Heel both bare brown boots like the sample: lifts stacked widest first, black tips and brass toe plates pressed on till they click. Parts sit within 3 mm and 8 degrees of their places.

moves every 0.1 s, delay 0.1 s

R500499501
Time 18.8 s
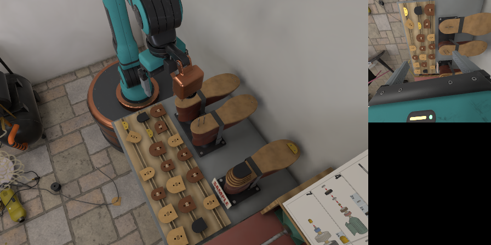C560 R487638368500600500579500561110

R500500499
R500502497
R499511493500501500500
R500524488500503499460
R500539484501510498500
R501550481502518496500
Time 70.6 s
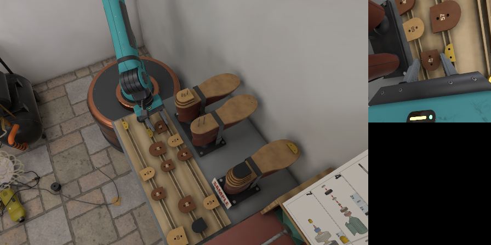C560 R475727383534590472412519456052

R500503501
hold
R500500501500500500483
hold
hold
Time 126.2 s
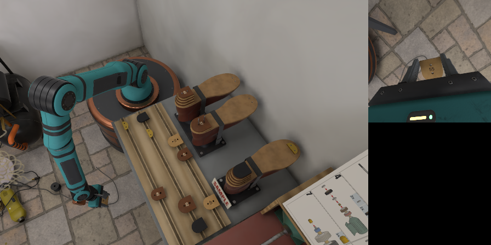C560 R395850336532595501504500400053

R524419503500494500500
R523419502501494500500
R520419500501495500500
R518418499501495499500
R516417498500495499500
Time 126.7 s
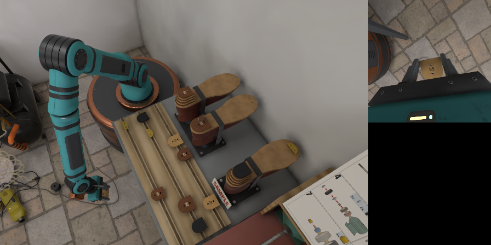C560 R404815337531595504512500401053

R514417497500494499500
R514417496500494499500
R515417496500494499500
R517418497500495500500
R519418498500495500500
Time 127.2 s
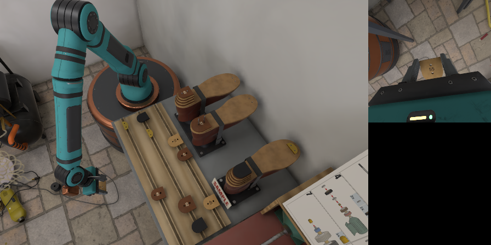C560 R411780336531595506520500402053

R523420499501495499500
R527421500501494499500
R532423502500494499500
R537424503500495499500
R541426505500495499500
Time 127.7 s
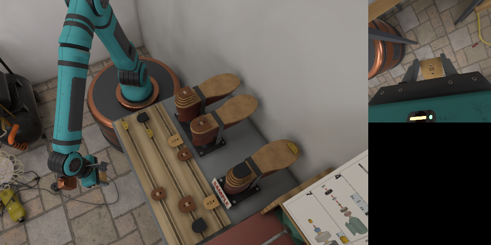C560 R422746336530595509528500404053

R544429507501495499500
R547432509500494499500
R550433510500495499500
R553435511500495499500
R555437512501495499500
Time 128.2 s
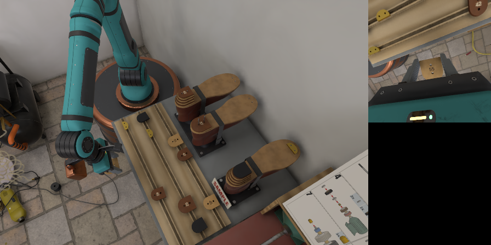C560 R441716339530595511535500406053

R557440513501494499500
R558442515501495498500
R561444516500495498500
R563446518500496498500
R565450520500496499500
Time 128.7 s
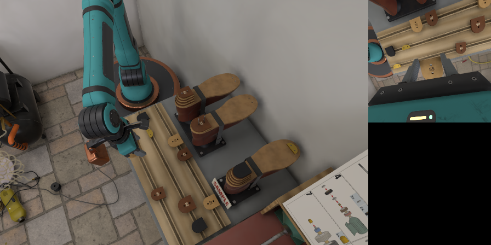C560 R466690345529595514542500409053

R567455522500497499500
R570461525500497499500
R572468528
R574477532501498498500
R572487534
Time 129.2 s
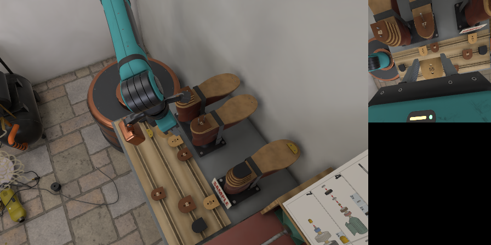C560 R495673355528595515545500411053

R565500533
R553509528500499499500
R536515520
R522515512
R510511506
